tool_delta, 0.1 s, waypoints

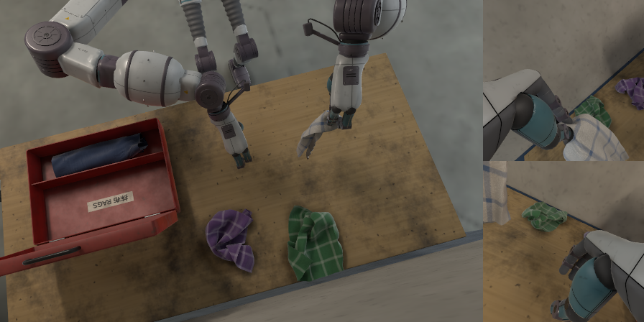R -36 1112 386, 16 99 5, 23 1 -97, 50, tips 21 22 153, 30 93 154, 6 93 155. L 202 840 369, 1 99 -16, -2 16 99, 0, tips 20 -47 153, 30 -64 155, 6 -62 153. Base. Camera 2020, -3 96 29, 100 4 0

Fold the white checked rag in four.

R499504494497511495500t500500500i500500500m500500500 L497500491499503518500t505471487i499525489m501507496 B500500500
